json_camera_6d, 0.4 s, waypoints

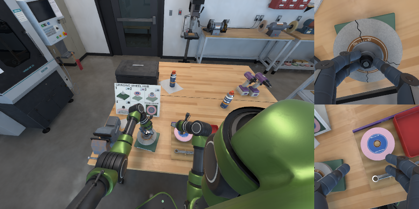R 158 158 788, 7 27 96, 95 28 -15, 64, tips 0 -39 143, 12 42 146, -12 42 146. L -77 211 886, -4 65 76, 86 41 -31, 22, tips 0 20 146, 12 -18 147, -12 -20 147. Base. Camera 1836, 0 -68 -74
{"right": {"position": [0.158, 0.158, 0.788], "rotation": [0.310, -0.921, 0.238, 0.948, 0.280, -0.149], "gripper": 0.064, "thumb": [0.000, -0.039, 0.143], "index": [0.012, 0.042, 0.146], "middle": [-0.012, 0.042, 0.146]}, "left": {"position": [-0.077, 0.211, 0.886], "rotation": [0.513, -0.635, 0.578, 0.857, 0.411, -0.309], "gripper": 0.022, "thumb": [0.000, 0.020, 0.146], "index": [0.012, -0.018, 0.147], "middle": [-0.012, -0.020, 0.147]}, "base": [0.000, 0.000, 0.000]}

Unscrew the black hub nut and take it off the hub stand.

{"right": {"position": [0.158, 0.158, 0.788], "rotation": [0.309, -0.921, 0.238, 0.948, 0.280, -0.149], "gripper": 0.058, "thumb": [0.000, -0.038, 0.135], "index": [0.012, 0.038, 0.138], "middle": [-0.012, 0.038, 0.138]}, "left": {"position": [-0.077, 0.213, 0.885], "rotation": [0.640, -0.565, 0.520, 0.767, 0.502, -0.400], "gripper": 0.005, "thumb": [0.000, 0.012, 0.142], "index": [0.012, -0.009, 0.144], "middle": [-0.012, -0.010, 0.144]}, "base": [0.000, 0.000, 0.000]}
